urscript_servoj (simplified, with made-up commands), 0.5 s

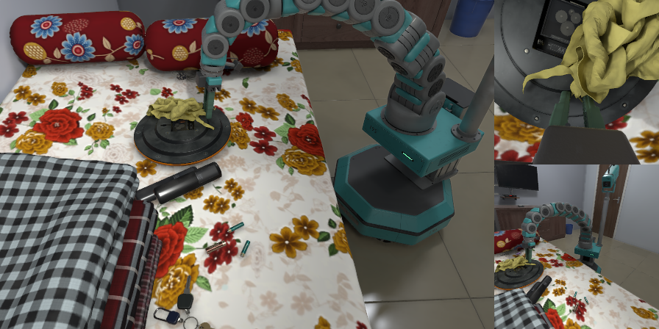R joints -5 14 20 11 -26 25 -15, 674 -260 50, 17 -2 -99, -14 -99 0, 16. Torso joints 210. Camera 1035 641 771, -35 -62 -70, -87 49 -1
servoj([-0.0845, 0.2463, 0.3467, 0.1948, -0.4504, 0.4444, -0.2543])
rq_move(204)
set_torso([0.210])

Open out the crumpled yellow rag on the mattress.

servoj([-0.0922, 0.2531, 0.3424, 0.1819, -0.4348, 0.4529, -0.2655])
rq_move(194)
